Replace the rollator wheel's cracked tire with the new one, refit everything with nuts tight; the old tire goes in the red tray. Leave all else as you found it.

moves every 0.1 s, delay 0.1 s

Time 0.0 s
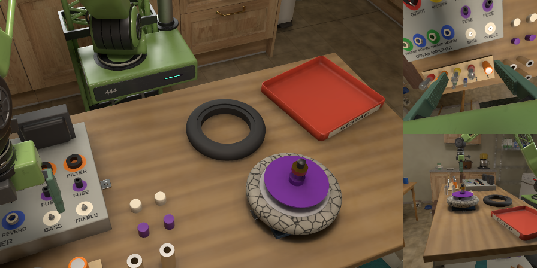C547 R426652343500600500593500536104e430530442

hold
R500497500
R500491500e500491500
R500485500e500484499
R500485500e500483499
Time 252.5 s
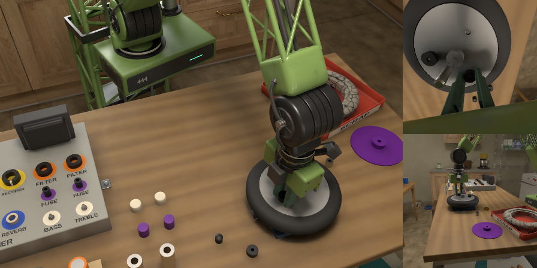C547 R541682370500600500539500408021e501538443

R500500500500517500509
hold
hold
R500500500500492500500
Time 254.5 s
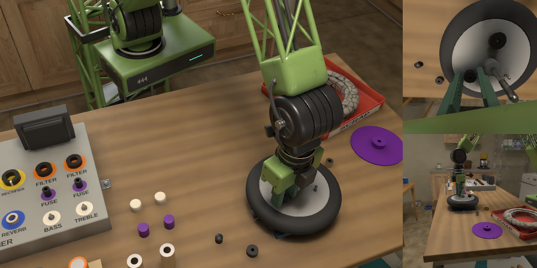C547 R541682370500600500570500572030e501538442

R500500500500460500500
R500500500500460500500
R500500500500460500500
R500500500500460500500
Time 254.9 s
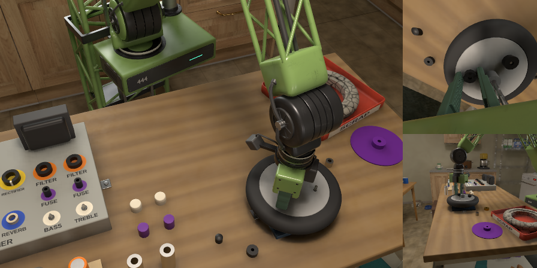C547 R541682370500600500517500599030e501538443

R500500500500460500500
R500500500500460500500
R500500500500460500500
R500500500500460500500
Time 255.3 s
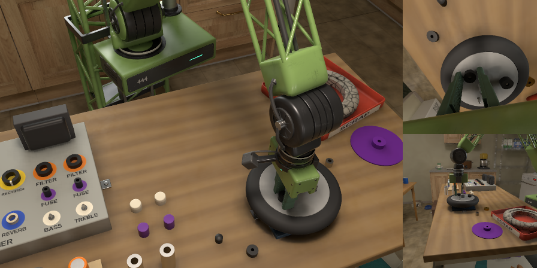C547 R541682370500600500458500591030e501538443

R500500500500459500500
R500500500500458500500
R500500500500459500500
R500500500500459500500
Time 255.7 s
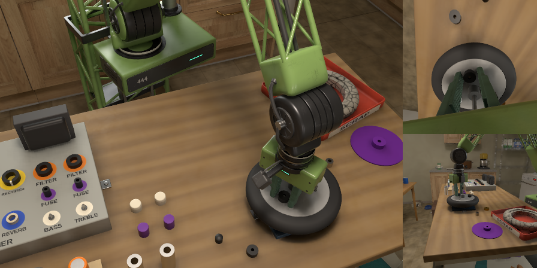C547 R541682370500600500413500549030e501538443

R500500500500458500500
R500500500500458500500
R500500500500460500470
R500500500500473500500
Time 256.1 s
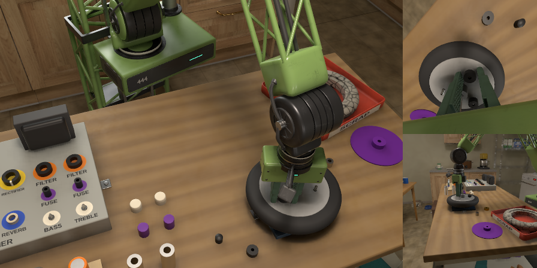C547 R541682370500600500401500489030e501538443

hold
R500500500500498500500
hold
hold
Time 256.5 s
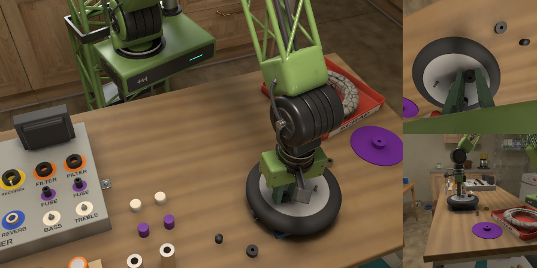C547 R541682370500600500404500472021e501538443

hold
hold
R500500500500517500500
R500500500500534500500
R500500500500540500500
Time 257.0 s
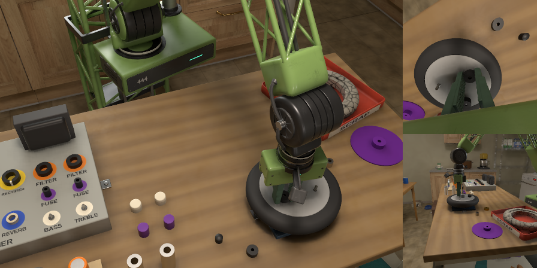C547 R541682370500600500400500496021e501538443

R500500500500540500500
R500500500500541500500
R499500500500541500500
R499500500500540500500
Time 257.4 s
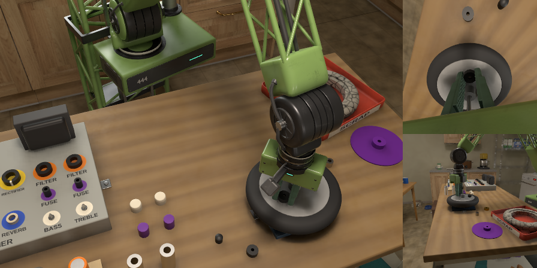C547 R541682370500600500416500555021e501538442

R500500500500540500500
R500500500500540500500
R500500500500541500500
R499500500500541500500
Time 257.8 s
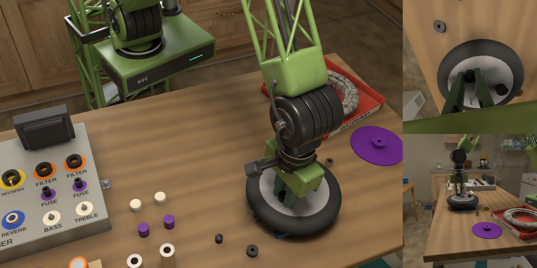C547 R541682370500600500462500593021e501538442

R499500500500540500500
R500499500500540500500
R500499500500540500500
R500499500500540500500
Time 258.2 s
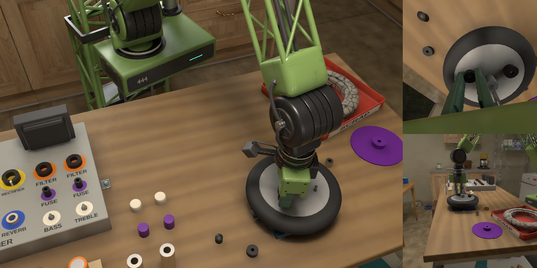C547 R541682370500600500522500598021e501538442

R499500500500541500500
R499500500500541500500
R499500500500540500500
R500500500500540500500
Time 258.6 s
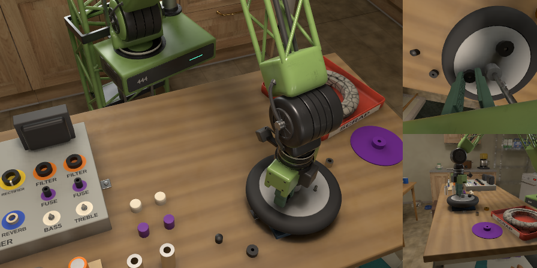C547 R541682370500600500574500567021e501538442

R500500500500540500500
R499499500500540500500
R499499500500541500500
R499499500500541500500
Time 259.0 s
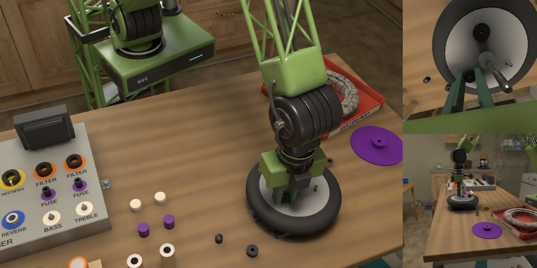C547 R541682370500600500599500513021e501538442

R500499500500540500500
R500499500500540500500
R499499500500540500500
R499499500500541500500
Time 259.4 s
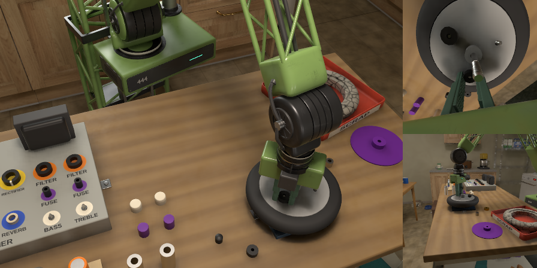C547 R541682370500600500589500454021e501538443

R499499500500541500500
R500499500500540500500
R500499500500540500500
R499499500500540500500
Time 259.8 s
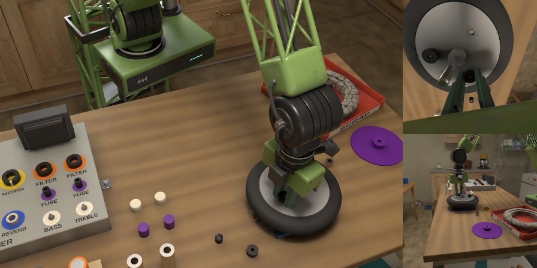C547 R541682370500600500546500411021e501538443

R499499500500540500500
R499499500500541500500
R500499500500541500500
R500500500500541500500
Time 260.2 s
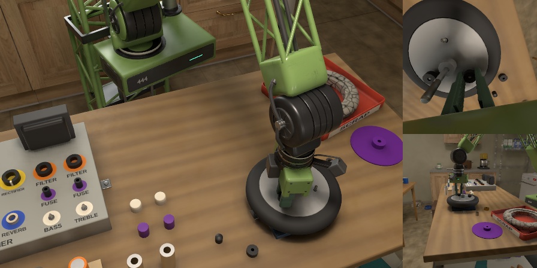C547 R541682370500600500488500401021e501538443

R500500500500542500500
R500500500500542500500
R500500500500537500500
R500500500500522500500
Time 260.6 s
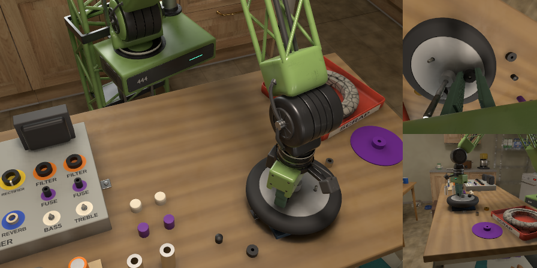C547 R541682370500600500436500423023e501538443

R500500500500508500500
hold
hold
R500500500500501500510
R500500500500501500508
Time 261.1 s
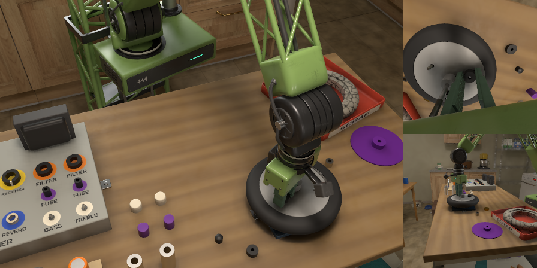C547 R541682370500600500432500427023e501538443

hold
hold
hold
hold
R500486500
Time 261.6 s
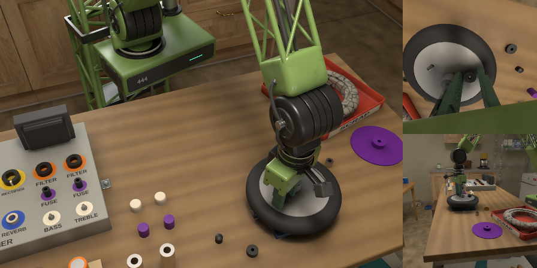C547 R541682370500600500431500428031e501538443

R499473499500499500500
R497475498500491500500
R495488494500481500500
R493496489500472500500
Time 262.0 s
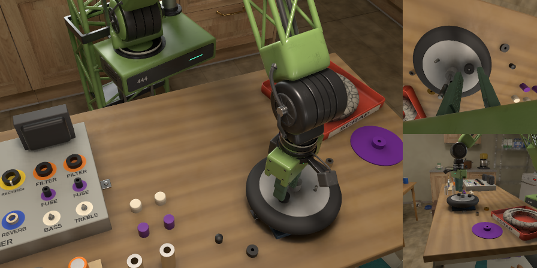C547 R540674370500600500438500421031e498534446

R490497486500466500500
R488501484500463500500
R487504483500462500500
R487505483500463500500
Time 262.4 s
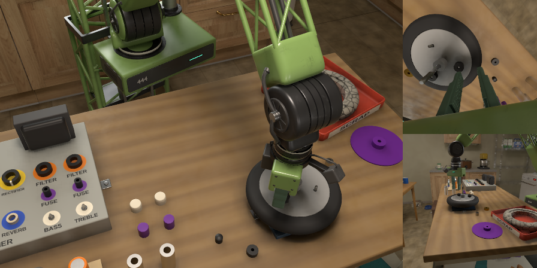C547 R535673363500600500485500401031e496536442

R488507483500463500500
R487508484500462500500
R487509484500462500500
R489511485500463500500
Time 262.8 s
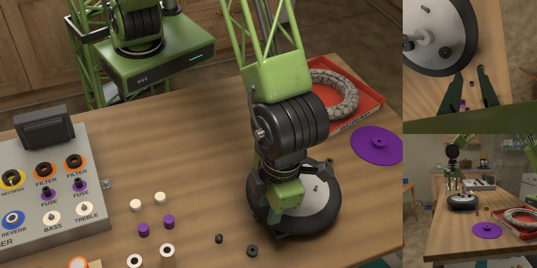C547 R530676356500600500540500408031e493539436

R490512486500463500500
R492512489500463500500
R494511492499463500500
R496510494499462500500
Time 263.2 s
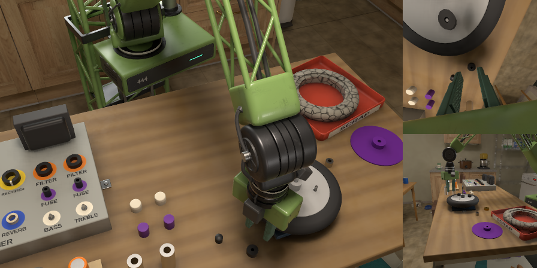C547 R526681351500600500583500444031e492543431

R496509496500462500500
R498508497500463500500
R499506498500463500500
R499505499500463500500
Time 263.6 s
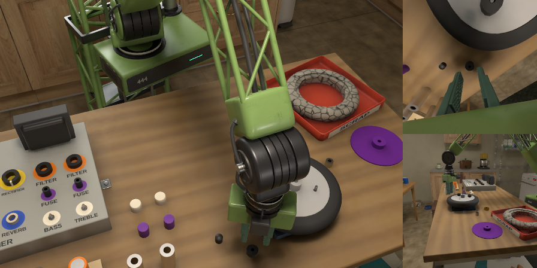C547 R525685349500600500600500497031e492545429

R499504500500463500500
R500503500500462500500
R500502500500464500500
R500502500500472500500
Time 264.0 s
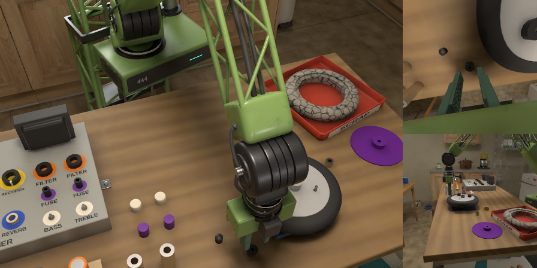C547 R525686349500600500586500551031e493546428

R500501500500482500500
R500501500500491500500
hold
R500500500
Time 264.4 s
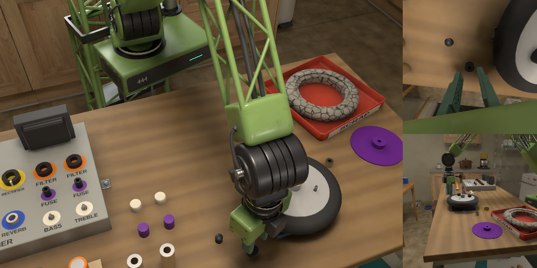C547 R525687349500600500572500570031e493546428

hold
hold
hold
R500505500
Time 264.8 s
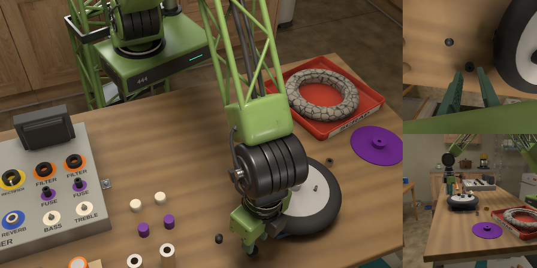C547 R525687349500600500572500570031e493546428

R500511500
R500517499
R500519500
R500516500
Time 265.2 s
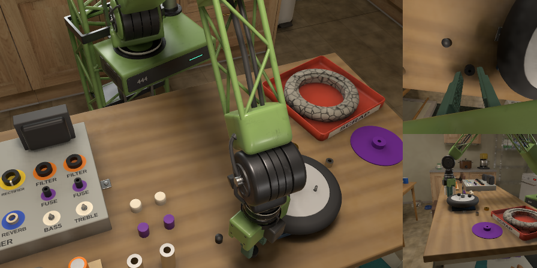C547 R525694349500600500572500570031e494549425

R500511500
R499506500
R500503500
R500501500
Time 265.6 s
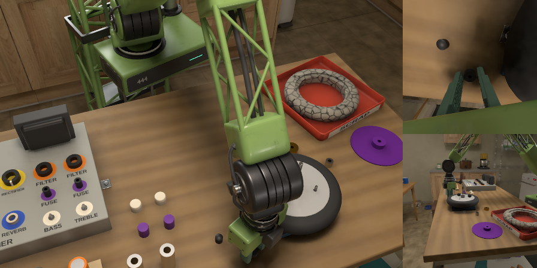C547 R524697349500600500572500570031e494551423

R500501500499500500469
hold
hold
hold
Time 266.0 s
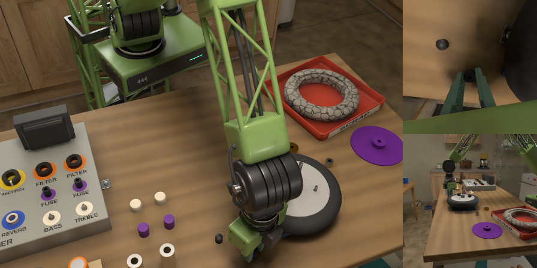C547 R525697349500600499572500570023e494551423

hold
hold
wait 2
R500485500
R501471500501498500500
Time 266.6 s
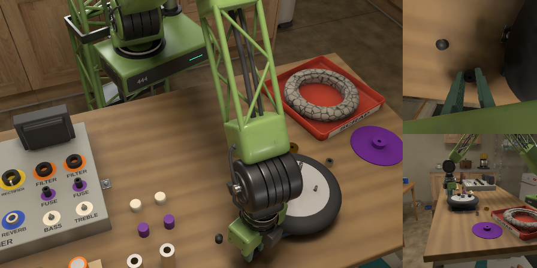C547 R524697349500600500572500570022e494549424

R504465504500490500500
R509469507500479500500
R513470511500469500500
R516471512500463500500
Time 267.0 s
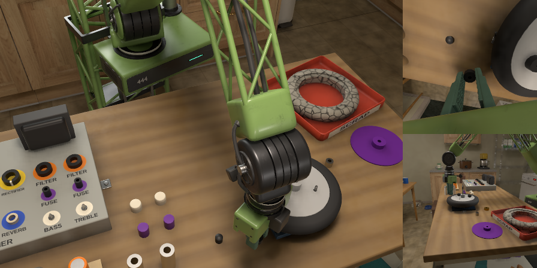C547 R527682351500600500555500584022e493542432

R518473514500461501500
R519474516500460500500
R520475516500460500500
R520477516500460500500
